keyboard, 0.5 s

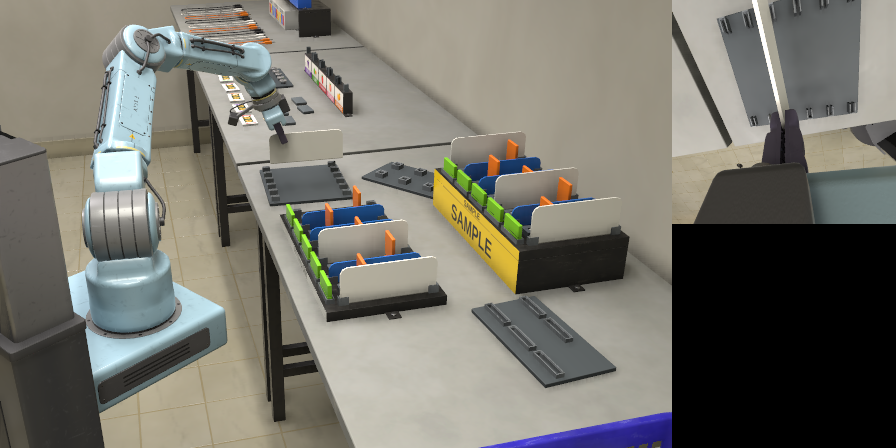R -135 643 1861, 33 94 8, 21 1 -98, 2. Base. Camera 765, 0 42 91, 100 1 0

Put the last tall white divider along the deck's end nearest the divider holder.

> d42 r8 s136 q2 x2
